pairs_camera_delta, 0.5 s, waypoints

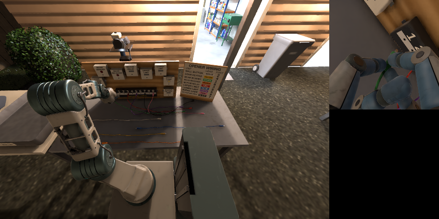R -400 -92 854, -14 3 99, 98 -14 14, 2, tips 0 -9 157, 21 0 157, 0 12 157, 24 0 99. Base. Head -90 48. Camera 726, 0 -67 -74

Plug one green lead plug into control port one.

position x=-5 y=-12 z=+54 rotation rx=+4.4 ry=+5.1 rz=+5.5 grip=-2 thumb thumb_x=+0 thumb_y=+5 thumb_z=-3 index index_x=-2 index_y=+0 index_z=-1 middle middle_x=+0 middle_y=-6 middle_z=-3 ring ring_x=+0 ring_y=+0 ring_z=+0 | base forward=+0 left=+0 turn_left=+0.0 | head pan=+0.1 tilt=+0.0
